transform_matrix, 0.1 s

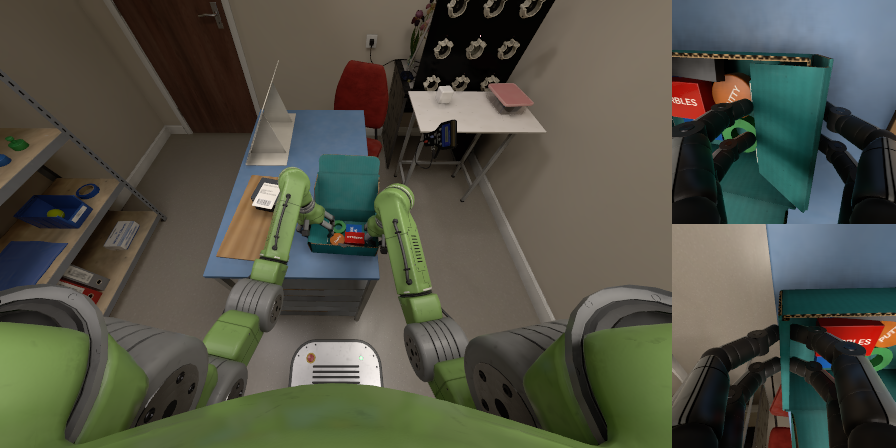R 474 -140 906, 18 -1 -98, 6 100 0, 2, tips 18 -8 145, 18 10 146, -18 10 145, -18 -9 146. L 512 61 886, 0 -21 -98, 7 98 -21, 58, tips 19 37 147, 18 -37 147, -18 -37 146, -18 37 147. Base. Head 0 57. Camera 102 0 1572, 54 0 -84, 0 -100 0
right matrix: -0.982 0.062 0.176 0.474 0.061 0.998 -0.009 -0.140 -0.176 0.002 -0.984 0.906; gripper: 0.002; thumb: 0.018 -0.008 0.145; index: 0.018 0.010 0.146; middle: -0.018 0.010 0.145; ring: -0.018 -0.009 0.146
left matrix: -0.997 0.074 0.000 0.512 0.072 0.976 -0.207 0.061 -0.015 -0.206 -0.978 0.886; gripper: 0.058; thumb: 0.019 0.037 0.147; index: 0.018 -0.037 0.147; middle: -0.018 -0.037 0.146; ring: -0.018 0.037 0.147
base: 0.000 0.000 0.000
head: 0.002 0.998

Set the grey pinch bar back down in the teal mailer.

right matrix: -0.983 0.062 0.172 0.474 0.061 0.998 -0.010 -0.140 -0.173 0.001 -0.985 0.901; gripper: 0.000; thumb: 0.019 0.021 0.125; index: 0.019 -0.035 0.112; middle: -0.018 -0.033 0.112; ring: -0.018 0.034 0.115
left matrix: -0.997 0.073 -0.003 0.513 0.072 0.975 -0.210 0.060 -0.012 -0.210 -0.978 0.887; index: 0.018 -0.038 0.147; ring: -0.018 0.036 0.146
